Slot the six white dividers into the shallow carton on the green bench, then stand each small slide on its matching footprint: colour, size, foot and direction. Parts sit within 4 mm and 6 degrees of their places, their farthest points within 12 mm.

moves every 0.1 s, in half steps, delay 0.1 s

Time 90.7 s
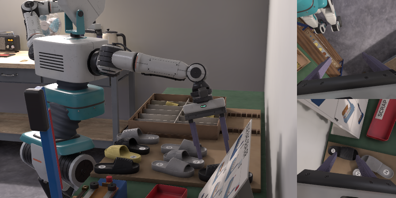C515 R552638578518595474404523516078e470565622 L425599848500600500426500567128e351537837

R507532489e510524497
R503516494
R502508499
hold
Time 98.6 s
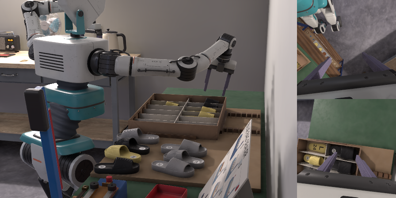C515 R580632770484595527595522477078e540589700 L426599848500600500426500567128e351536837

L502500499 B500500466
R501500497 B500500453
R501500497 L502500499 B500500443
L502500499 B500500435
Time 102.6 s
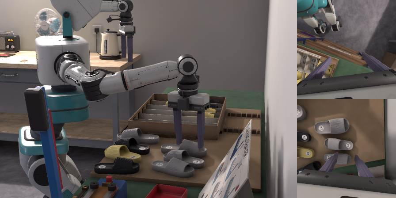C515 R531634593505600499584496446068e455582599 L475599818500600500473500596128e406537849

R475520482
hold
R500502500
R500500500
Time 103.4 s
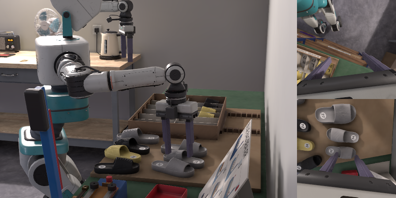C515 R525640588505600497585494447068e446580596 L475599818500600500473500596128e406537849

R502536499500498500482
R503520501
hold
R500502500
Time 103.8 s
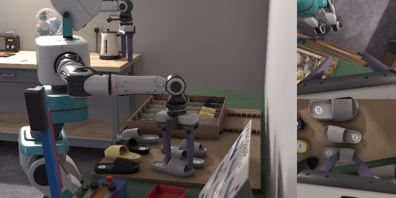C515 R525648588505600497585494448068e447580596 L475599818500600500473500596128e406537849

hold
hold
hold
R500500500498500501494
hold
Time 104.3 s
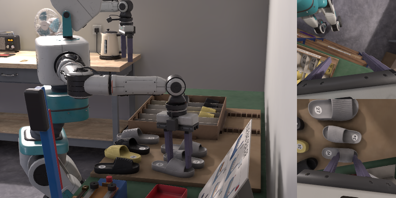C515 R525648588505600497585494448054e447580596 L475599818500600500473500596128e406537849

R500500500500500500500
hold
hold
R500474500
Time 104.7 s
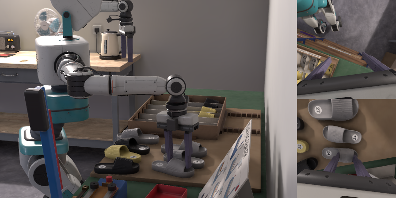C515 R525648588505600497585494448054e447580596 L475599818500600500473500596128e406537849

R500446500
R500420500
R503412505
R511426535500498500500
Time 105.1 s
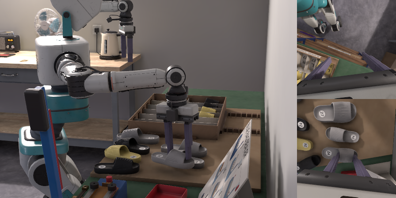C515 R525638588505600497585494448054e447580596 L475599818500600500473500596128e406537849

R521450567500494500500
R531474593498490501500
R537490611501490502500
R538498617501490502500
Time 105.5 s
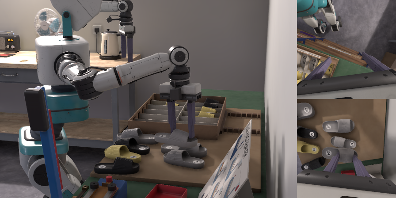C515 R529626601506600496587493452054e454582599 L475599818500600500473500596128e406536849

R538500617500488500500e558510528
R536500618502488499500e561508534
R536500618502488499500e565506540
R538500617500488500500
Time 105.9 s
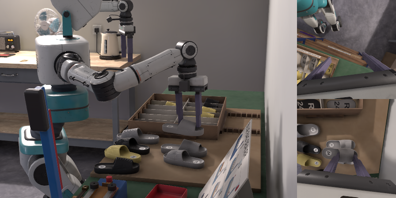C515 R538626626505600497591494459054e467585605 L475599818500600500473500596128e406536849

R538500617500488500500
R538500617502490499500e565498559
R538502617502490499500e559484561
R538504617502488499500e557482566
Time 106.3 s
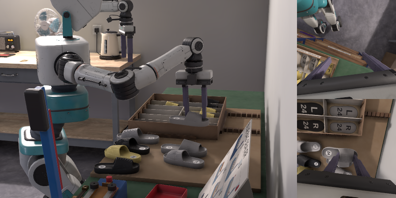C515 R546626651505600497594494467054e482586617 L475599818500600500473500596128e406536849

R535510612502488499500e552490569
R528522588502492499500
R519528561500494500500
R510520529
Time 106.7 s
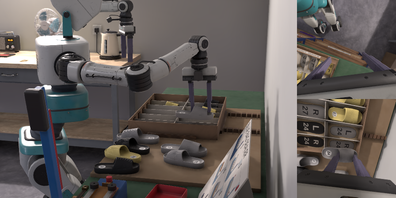C515 R553628675505600498596494474054e493583631 L475599818500600500473500596128e406536849

hold
hold
hold
R500522500502500499500
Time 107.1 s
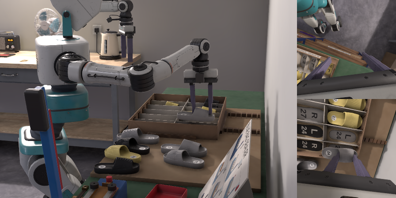C515 R555631678505600498597494476054e495584634 L475599818500600500473500596128e406536849

R499546503
R500560500
R500560500499498498500
R500550500
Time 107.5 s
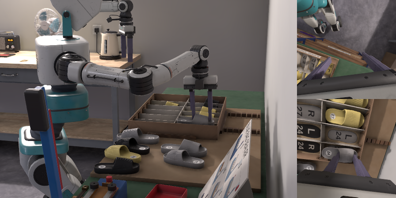C515 R555639679506600499597494476054e494588633 L475599818500600500473500596128e406536849

R500534500500500500514
R500520500
R500510500
R500504500
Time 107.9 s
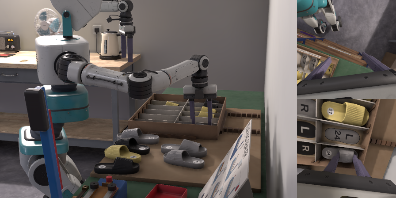C515 R555647679506600498597494476054e493591632 L475599818500600500473500596128e406536849

hold
hold
R498462501
R494430497500500500507
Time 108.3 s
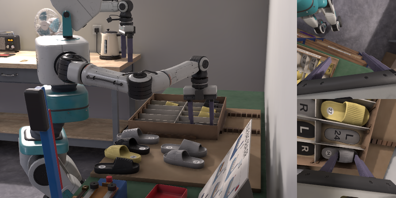C515 R555648679506600498597494476068e493591632 L475599818500600500473500596128e406536849

R486430469503502501500
R479452436505502501500
R472472409508504502500
R468488394508504502500
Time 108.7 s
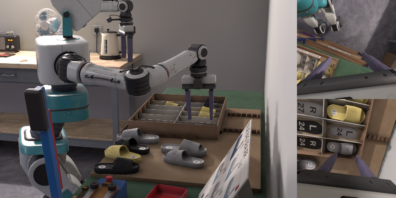C515 R552635672506600500597494475075e490586627 L475599818500600500473500596128e406536849

R467496387508504502500
R465498388508504502500
R465502388508506502500
R467510392506504503500
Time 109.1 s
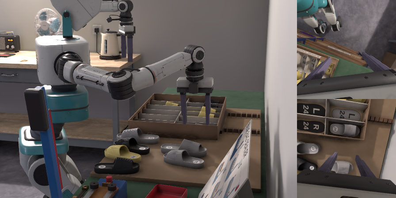C515 R545633648505600507596497472075e476586612 L475599818500600500473500596128e406536849

R476520415505504501500
R483526443
R490520471501502502500
hold
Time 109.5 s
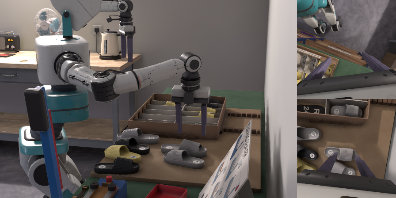C515 R539636630505599511595499469075e465585603 L475599818500600500473500596128e406536849

hold
R500500500
R500504500
R502524503
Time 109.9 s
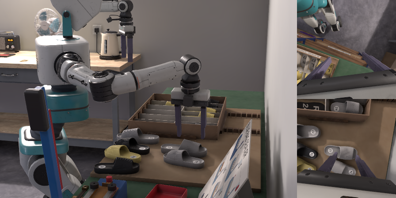C515 R538637628504599511595500468075e464585603 L475599818500600500473500596128e406536849

R503546505
R503546505
R500536504500500500483
R499520503
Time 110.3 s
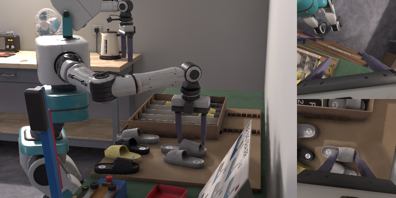C515 R539645629504599511595500468075e464586603 L475599818500600500473500596128e406536849

hold
hold
hold
R500500500500500500494
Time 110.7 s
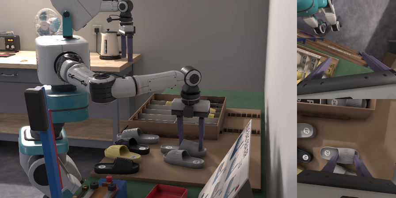C515 R539648629504599511595500468061e464586603 L475599818500600500473500596128e406536849

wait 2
R500474500
R500444500
R501420502
R500410507
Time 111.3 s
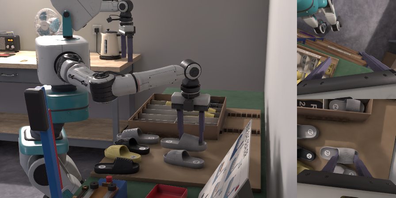C515 R539640629504599511595500468061e464586603 L475599818500600500473500596128e406536849

R493426536500498500500
R486450571
R481474602500498500500e524494514
R477490620501498502500e533496520
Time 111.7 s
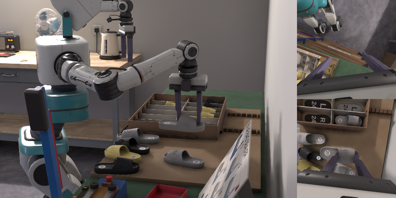C515 R537625640504599511595499469061e468584605 L475599818500600500473500596128e406536849

R477498627501496502500
R477500627
R476500625
R476500625503496501500
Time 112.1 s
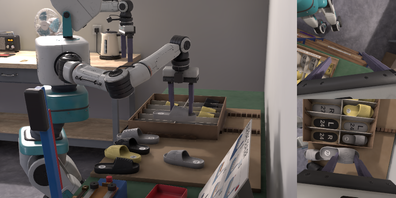C515 R532625667504599510596500471061e476584612 L475599818500600500473500596128e406537849

R476500625
R476500625
R476500625500498500500e556496576
R476500625502496499500e551492579
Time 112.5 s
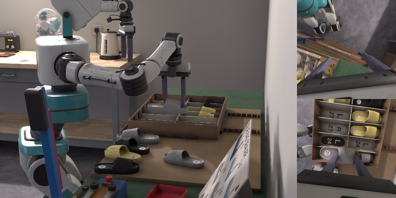C515 R527625695503599511596500473061e488585624 L475599818500600500473500596128e406536849

R476504625502496499500
R477510620
R482520596
R489528564502498499500
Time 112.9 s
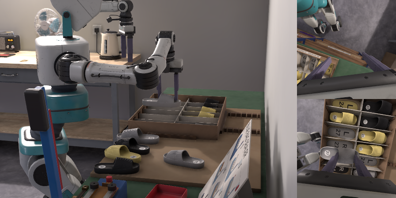C515 R522627721503599511597500475061e499584643 L475599818500600500473500596128e406537849

R495520531
hold
R500500500
hold
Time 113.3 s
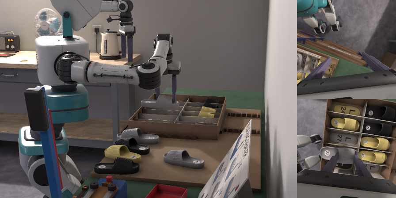C515 R521630727504599512597499475061e501586650 L475599818500600500473500596128e406537849

R502504499
R502522499
R500542500
R500558500
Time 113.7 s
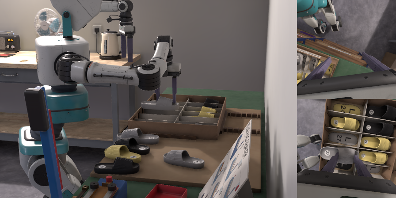C515 R521633727503599512597499475061e501587650 L475599818500600500473500596128e406537849

R500560500
R500550500501500502500
R500534500501500502514
R500518500
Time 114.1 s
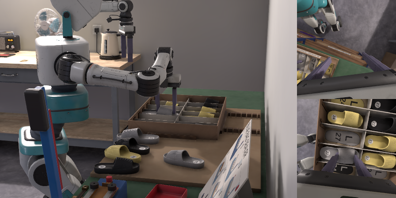C515 R521645727503599512597500476061e500593648 L475599818500600500473500596128e406537849

R500510500
hold
hold
hold
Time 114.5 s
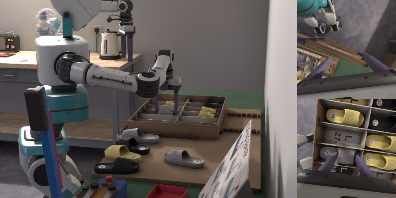C515 R521647727503599512597500476075e500594648 L475599818500600500473500596128e406537849

R498464497
R497430488500500500493
R500430461498502501500
R503454431497506502500
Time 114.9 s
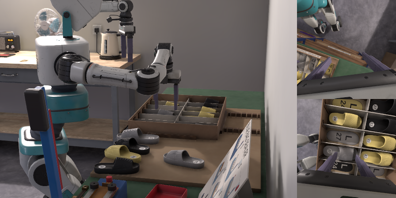C515 R521637725503599512597500475075e500591647 L475599818500600500473500596128e406537849

R504476405497508502500
R504488391497508502500
R504496384498508504500
R504500384498508504500
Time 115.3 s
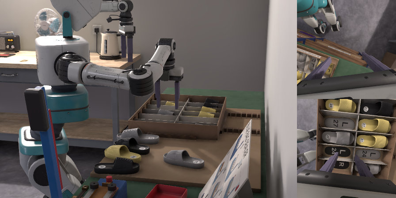C515 R522632704502599510595501470068e494588633 L475599818500600500473500596128e406537849

R504502384495508503500
R505500386495508503500
R505500386496508505500
R504500384498510504500
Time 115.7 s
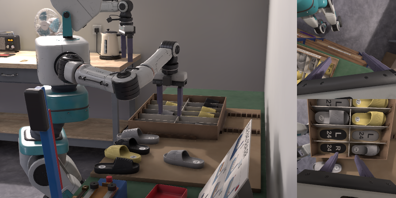C515 R523632679501600508593502464068e482587617 L475599818500600500473500596128e406537849

R504500384497510502500
R505500386495508503500
R505500386496508505500
R505500386498508504500
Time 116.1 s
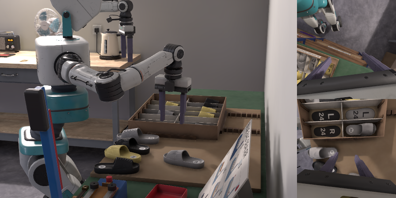C515 R523632654498600506591504458068e469585606 L475599818500600500473500596128e406537849

R504500384497508502500
R504502384495508503500
R505506386495510503500
R505512390497510502500
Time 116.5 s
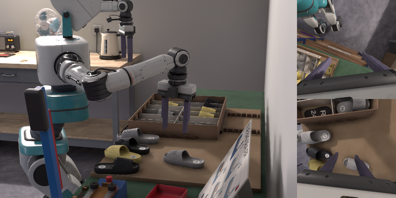C515 R524633628496600504588506452068e459583601 L475599818500600500473500596128e406537849

R502522413498506501500
R501526442498504501500
R502518471
hold
